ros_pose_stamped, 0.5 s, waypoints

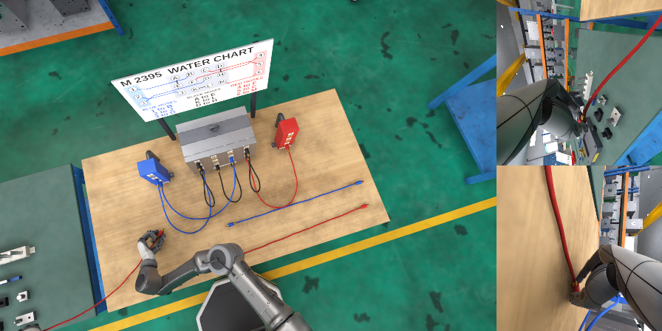R 592 204 14, 49 -59 -64, 76 65 -1, 10, tips 15 31 135, 17 69 136, 7 47 80, -11 43 71. L 367 694 184, 2 77 -64, -100 3 0, 2, tips 17 -38 134, 17 -64 136, 7 -49 68, -11 -47 60. Base. Camera 459 -161 1350, 23 -8 -97, -30 -95 1
right_pose: {position: {x: 0.5917, y: 0.2039, z: 0.0141}, orientation: {x: 0.379, y: 0.823, z: -0.180, w: 0.382}}
right_gripper: {position: 0.0104}
right_thumb: {thumb_x: 0.0153, thumb_y: 0.0313, thumb_z: 0.1345}
right_index: {index_x: 0.0168, index_y: 0.0686, index_z: 0.1358}
right_middle: {middle_x: 0.0066, middle_y: 0.0471, middle_z: 0.0803}
right_ring: {ring_x: -0.0109, ring_y: 0.0434, ring_z: 0.0711}
left_pose: {position: {x: 0.3673, y: 0.6940, z: 0.1841}, orientation: {x: -0.630, y: 0.652, z: 0.295, w: 0.303}}
left_gripper: {position: 0.0020}
left_thumb: {thumb_x: 0.0165, thumb_y: -0.0384, thumb_z: 0.1343}
left_index: {index_x: 0.0168, index_y: -0.0642, index_z: 0.1359}
left_middle: {middle_x: 0.0073, middle_y: -0.0492, middle_z: 0.0676}
left_ring: {ring_x: -0.0108, ring_y: -0.0472, ring_z: 0.0599}
base: {forward: 0.0000, left: 0.0000, turn_left: 0.000}

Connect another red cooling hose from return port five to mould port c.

right_pose: {position: {x: 0.5910, y: 0.2037, z: 0.0110}, orientation: {x: 0.381, y: 0.823, z: -0.180, w: 0.381}}
right_gripper: {position: 0.0000}
right_thumb: {thumb_x: 0.0168, thumb_y: 0.0399, thumb_z: 0.1347}
right_index: {index_x: 0.0178, index_y: 0.0574, index_z: 0.1348}
right_middle: {middle_x: 0.0065, middle_y: 0.0472, middle_z: 0.0805}
right_ring: {ring_x: -0.0109, ring_y: 0.0434, ring_z: 0.0712}
left_pose: {position: {x: 0.3674, y: 0.6939, z: 0.1841}, orientation: {x: -0.630, y: 0.652, z: 0.295, w: 0.303}}
left_gripper: {position: 0.0000}
left_thumb: {thumb_x: 0.0260, thumb_y: -0.0604, thumb_z: 0.1263}
left_index: {index_x: 0.0207, index_y: -0.0421, index_z: 0.1270}
left_middle: {middle_x: 0.0073, middle_y: -0.0493, middle_z: 0.0677}
left_ring: {ring_x: -0.0108, ring_y: -0.0473, ring_z: 0.0599}
base: {forward: 0.0000, left: 0.0001, turn_left: 0.000}
